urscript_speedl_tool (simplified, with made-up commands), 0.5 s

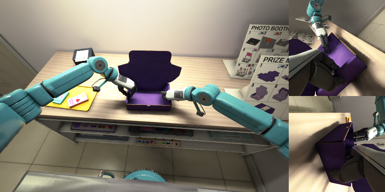R 139 531 387, -1 79 62, -100 -4 4, 18, tips 19 46 123, 22 82 128, 3 76 130. L -83 512 379, 2 100 7, -100 2 3, 3, tips 16 -36 123, 22 -54 125, 5 -54 125. Base. Head 5 54. Camera 563, 0 81 58, 100 0 0

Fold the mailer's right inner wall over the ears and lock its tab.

right: speedl(in_tool([0.000, -0.005, 0.001, -0.15, 0.00, 0.00]), a=5)
right: rq_move(255)
right: set_thumb([0.003, 0.008, -0.007])
right: set_index([-0.001, -0.009, -0.001])
right: set_middle([0.000, 0.000, 0.000])
left: speedl(in_tool([0.000, 0.000, 0.000, 0.00, 0.00, 0.00]), a=5)
left: rq_move(255)
left: set_thumb([0.004, 0.001, 0.002])
left: set_index([0.000, 0.000, 0.000])
left: set_middle([0.001, 0.003, -0.001])
set_base([0.000, 0.000, 0.000])
set_head([0.00, 0.00])
